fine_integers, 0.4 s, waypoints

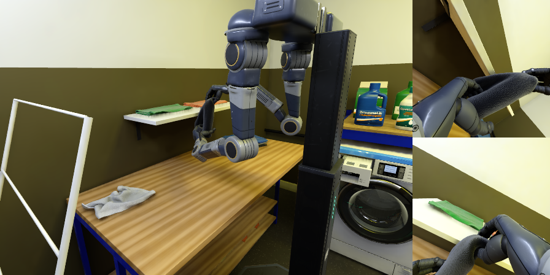R 503 -113 1207, 54 21 -81, 83 -3 55, 15, tips 15 30 125, 21 60 126, 4 61 126, -13 55 122, -28 56 109. L 485 -71 1069, 5 -98 20, -99 -7 -9, 69, tips 15 -5 124, 21 -88 125, 4 -88 125, -12 -89 122, -27 -91 108. Base. Camera -287 820 1354, 63 -72 -28, -76 -65 -3
50348,-11277,120711,19214,19934,8092,1528,1528,3042,12459,2106,6012,12600,353,6128,12562,-1269,5480,12177,-2785,5598,10934,48461,-7085,106902,10600,-11000,14074,6880,1456,-452,12429,2104,-8839,12522,354,-8826,12502,-1241,-8882,12202,-2732,-9136,10845,0,0,0

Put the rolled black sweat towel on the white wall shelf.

50345,-11256,120722,19214,19933,8097,0,1527,3442,12370,2087,5738,12476,363,6027,12526,-1261,5470,12156,-2780,5593,10935,48538,-8150,106897,10595,-11008,14078,6865,1462,-542,12425,2099,-8799,12515,358,-8785,12500,-1236,-8841,12196,-2727,-9154,10841,-4,-12,0
